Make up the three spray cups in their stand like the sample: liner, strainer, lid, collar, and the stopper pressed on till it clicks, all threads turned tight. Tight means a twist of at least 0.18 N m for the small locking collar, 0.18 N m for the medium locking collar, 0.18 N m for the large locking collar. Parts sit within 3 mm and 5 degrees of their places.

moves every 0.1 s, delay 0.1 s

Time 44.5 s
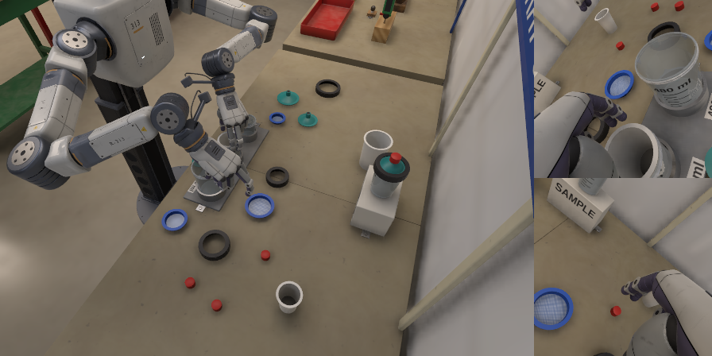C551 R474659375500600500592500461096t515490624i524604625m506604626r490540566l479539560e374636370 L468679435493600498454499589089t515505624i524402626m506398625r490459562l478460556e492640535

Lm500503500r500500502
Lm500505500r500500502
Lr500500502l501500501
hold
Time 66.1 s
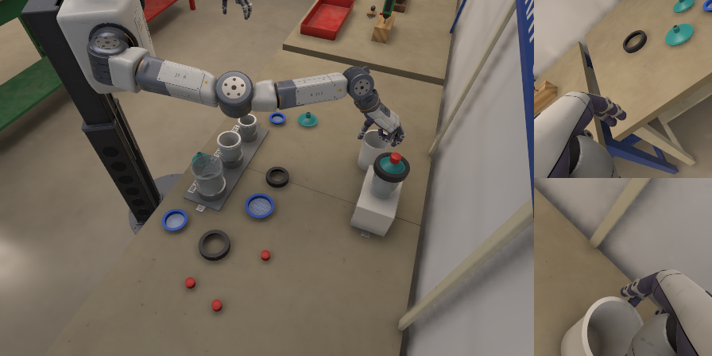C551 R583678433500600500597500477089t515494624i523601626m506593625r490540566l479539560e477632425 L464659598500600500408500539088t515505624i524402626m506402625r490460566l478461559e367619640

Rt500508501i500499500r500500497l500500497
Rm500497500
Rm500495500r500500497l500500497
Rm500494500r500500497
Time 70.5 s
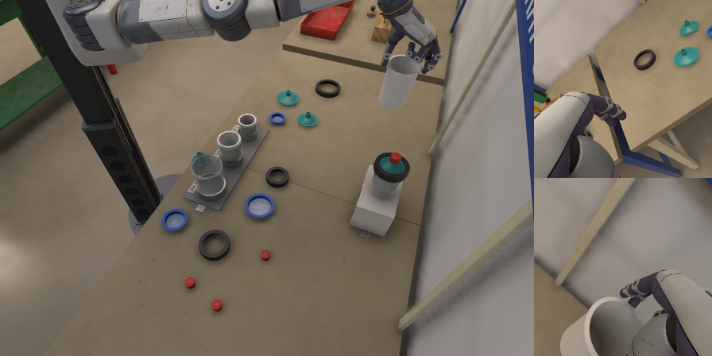C551 R579611422500600500596500472081t514499625i523599626m506592625r490542559l478541554e476582430 L470634593500600499410500544088t515505624i524402626m506402625r490460566l478461559e373595640

B500500456
B500500447
B500500440
B500500432
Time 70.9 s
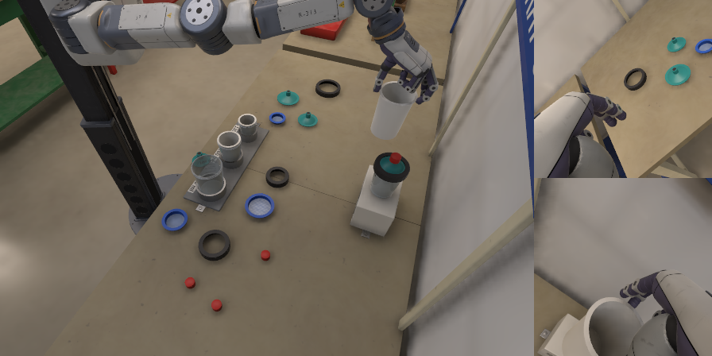C551 R567611392500600500591500459081t514499625i523599626m506592625r490542559l478541554e465582414 L482634578500600500417500556088t515505624i524402626m506402625r490460566l478461559e395595638

B500500427
B500500425
Rt501504501 B500500422
B500500421
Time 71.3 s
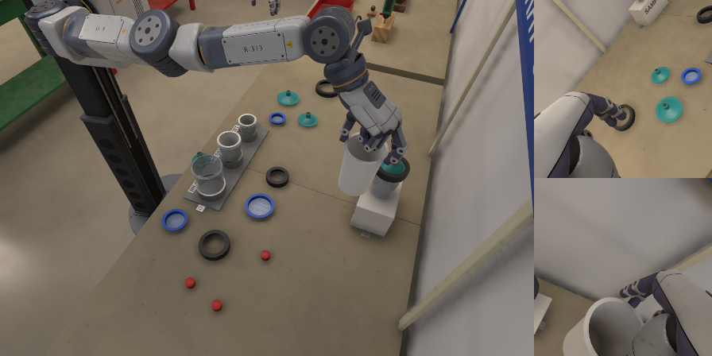C551 R538612350500600500580500439081t514499625i523599626m506591625r490542559l478541554e443582394 L497634550500600500432500573088t515505624i524402626m506402625r490460566l478461559e426595628

B500500420
B500500424
B500500428
B500500432
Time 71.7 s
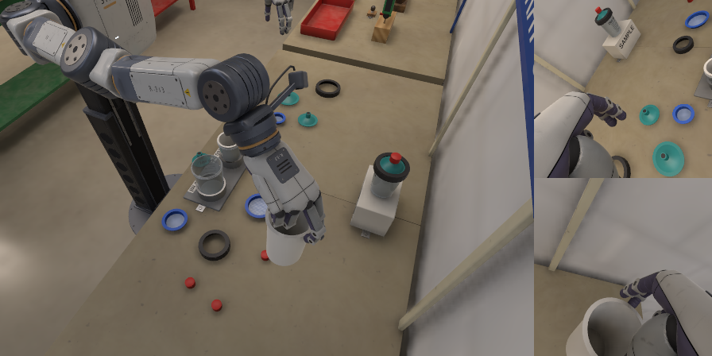C551 R494612311500600500561500421081t515499625i523599626m506592625r490542559l478541554e417582379 L507634514500600500453500588088t515505624i524402626m506402625r490460566l478461559e455595611

B500500438
B500500445
B500500454
B500500463
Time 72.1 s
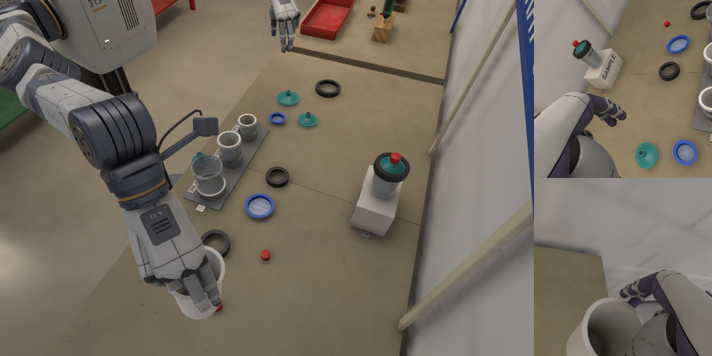C551 R466612295500600500549500413081t515499625i523599626m506592625r490542559l478541554e396582373 L508634494500600500466500594088t515505624i524402626m506402625r490460566l478461559e473595594

B500500473
B500500484
hold
hold
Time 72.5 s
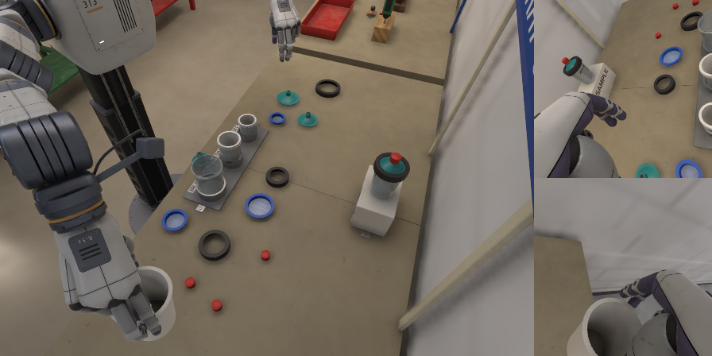C551 R455612290500600500544500410081t515500625i523599626m506592625r490542559l478541554e390582371 L507634487500600500472500596088t515505624i524402626m506402625r490460566l478461559e478595588

Rt499503500
hold
hold
hold
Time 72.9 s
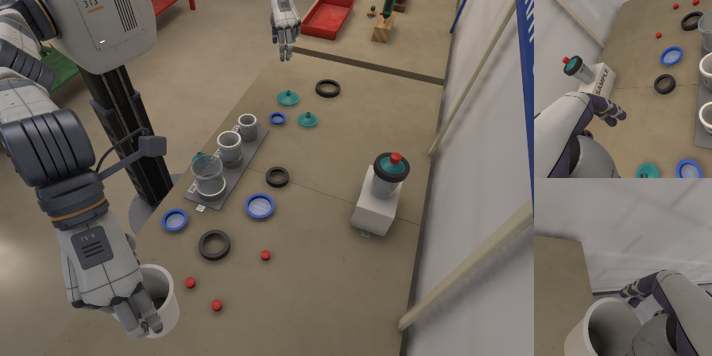C551 R455611290500600500544500410081t515499625i523599626m506591625r490542559l478541554e390582371 L507634487500600500471500596088t515505624i524402626m506402625r490460566l478461559e478595589

R500495502
R501491505
R501490513500498500500
R500493521500497500500
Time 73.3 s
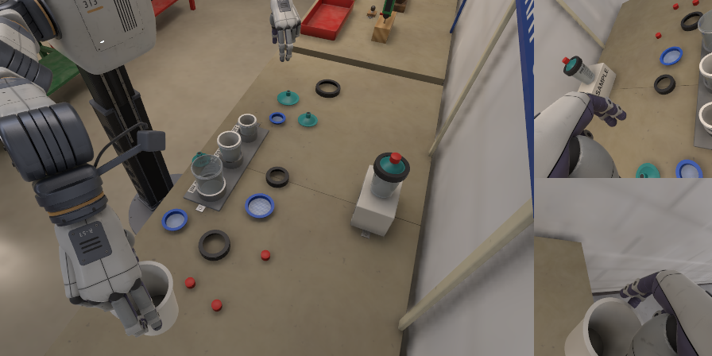C551 R456608294500600500546500411081t515499625i523599626m506591625r490542559l478541554e387583370 L507634487500600500471500596088t515505624i524402626m506402625r490460566l478461559e478595589

R499499530500496500500
R500507539500495500500
R500513548501493500500
R501517555501492500500
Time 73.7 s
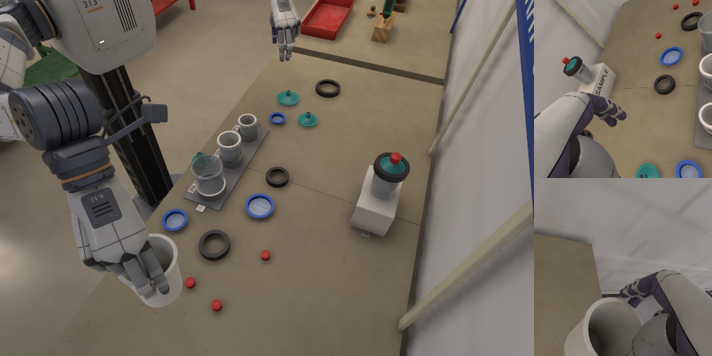C551 R455611307500600499551499414081t515499625i523599626m506591625r490542559l478541554e374594363 L507634487500600500471500596088t515505624i524402626m506402625r490460566l478461559e478595589

R501518559501492500500
R501519561501492500500e477520495
R501519561501491500500e481517497
R501520560501491501500e486516499
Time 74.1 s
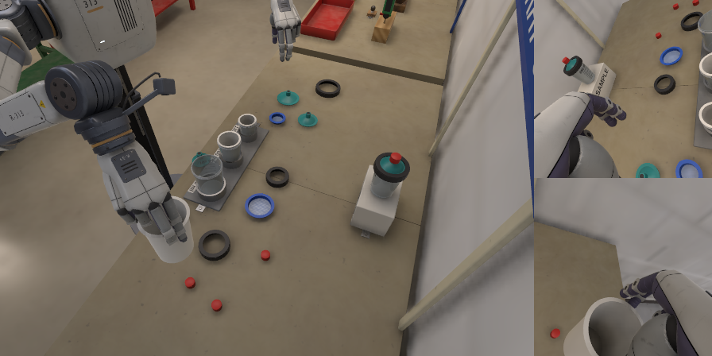C551 R455618330500600499560499420081t515499625i523599626m506591625r490542559l478541554e364602360 L507634487500600500471500596088t515505624i524402626m506402625r490460566l478461559e478595589

R501520560501492500500e491515500
R502519560501492500500e495514501
R501519560501492500500e497512501
R501519560501491501500
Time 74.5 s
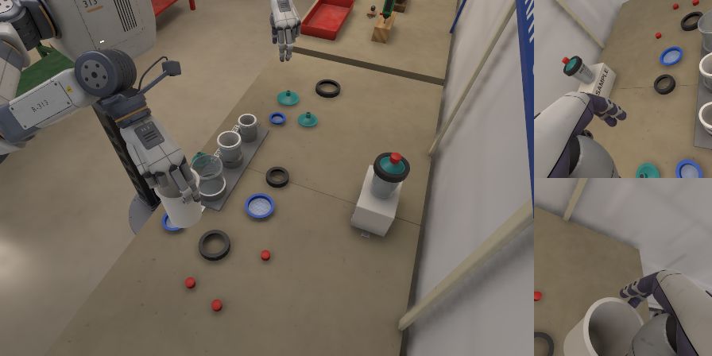C551 R455625354501600499569499427081t515499625i523599626m506591625r490542559l478541554e361608360 L507634487500600500471500596088t515505624i524402626m506402625r490460566l478461559e478594589

R501519560501491501500
R502518560501492500500
R501519559501492500500
R501519559501492500500
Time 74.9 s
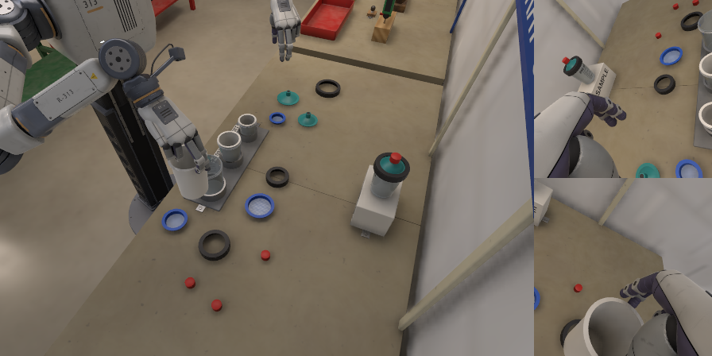C551 R455633378500600499577499436081t515499625i523599626m506591625r490542559l478541554e364613362 L507634487500600500471500596088t515505624i524402626m506402625r490460566l478461559e478595589

R501519557501492501500
R501519554500492500500
R501519545500494500500
R501515531500496500500
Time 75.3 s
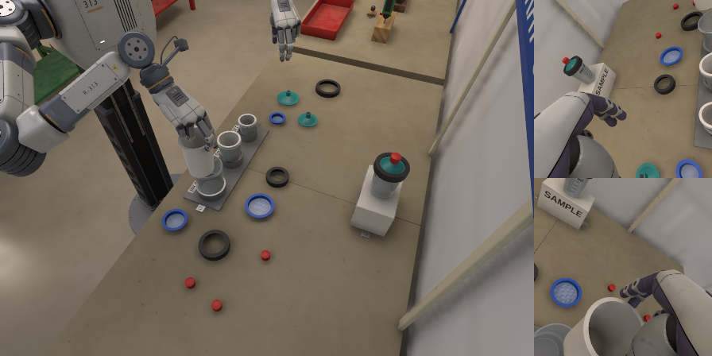C551 R455640399500600499583499444081t515499625i523599626m506591625r490542559l478541554e371619365 L507634487500600500471500596088t515505624i524402626m506402625r490460566l478461559e478595589

R500511517
R500506506501499500500
hold
R500500500
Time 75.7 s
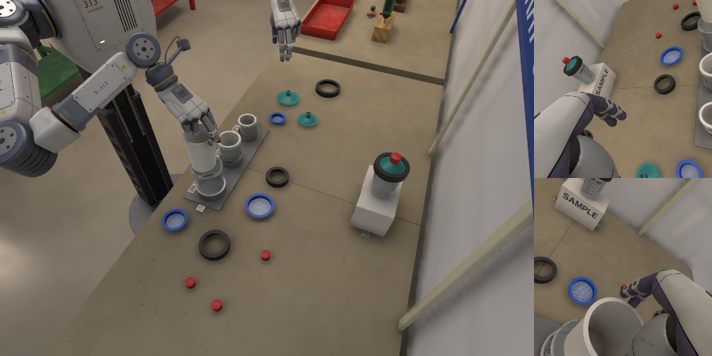C551 R455643403500600500584500445081t515499625i523599626m506591625r490542559l478541554e372621367 L507634487500600500471500596088t515505624i524402626m506402625r490460566l478461559e478595589

hold
hold
R500500500
R500501500
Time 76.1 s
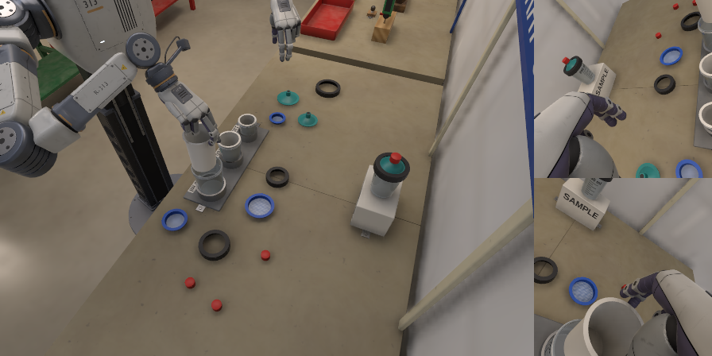C551 R455643403500600500584500445081t515499625i523599626m506591625r490542559l478541554e372621367 L507634487500600500471500596088t515505624i524402626m506402625r490460566l478461559e478595589

R499505500500500498500e495500499
R499512501500500497500
R499524502500500497500
R499535502
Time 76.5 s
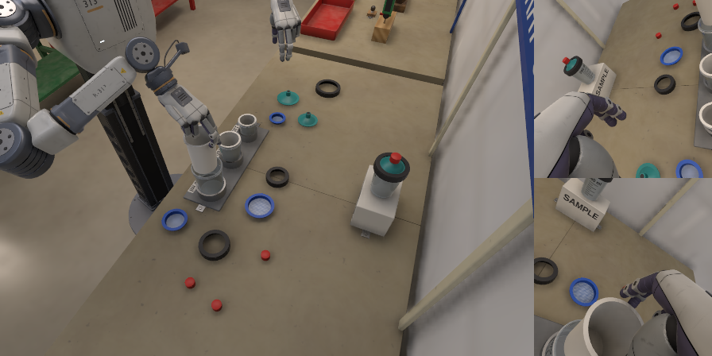C551 R455648404503600500584498445081t515499625i523599626m506591625r490542559l478541554e370623367 L507634487500600500471500596088t515505624i524402626m506402625r490460566l478461559e478594589

R500540500
R500540499
R500538499
R500534500e492512503
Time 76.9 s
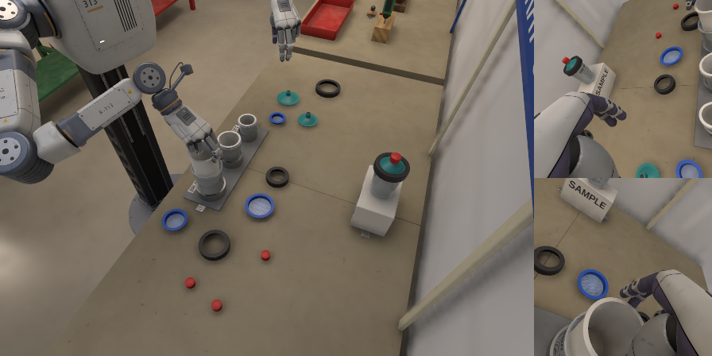C551 R455664404503600500584497445081t515499625i523599626m506591625r490542559l478541554e366631369 L507634487500600500471500596088t515505624i524402626m506402625r490460566l478461559e478594589

R500526500
R500517501
R500510500
R500506500
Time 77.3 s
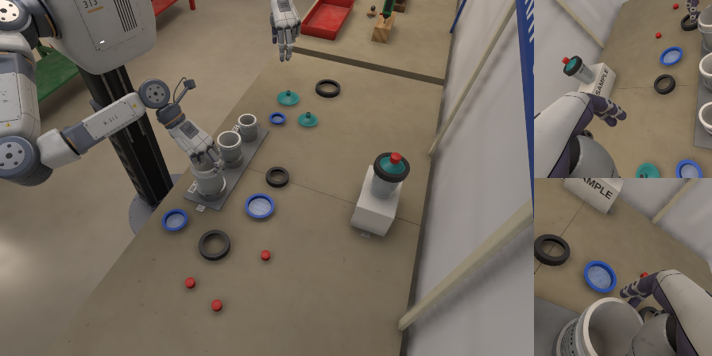C551 R455672404503600500584497445081t515499625i523599626m506591625r490542559l478541554e364634369 L507634487500600500471500596088t515505624i524402626m506402625r490460566l478461559e478595589

R500504500
R500503500
hold
hold
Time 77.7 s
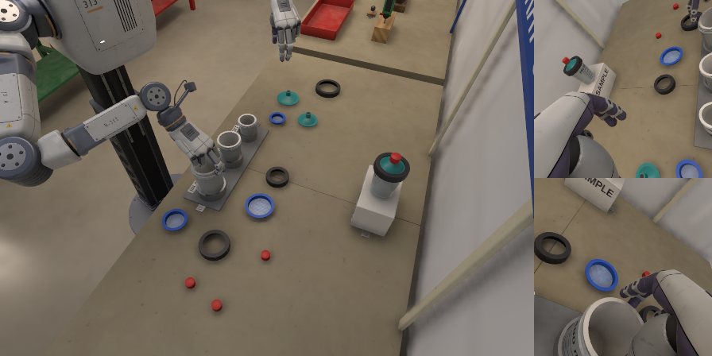C551 R455673404504600500584497445081t515499625i523599626m506591625r490542559l478541554e364634370 L507634487500600500471500596088t515505624i524402626m506402625r490460566l478461559e478595589

Rt500503500
R500501500t500502500m500499500
Rt500499500m500501500
Rt500498500i500502499m500503500
Rt500496500i500503499m500504500
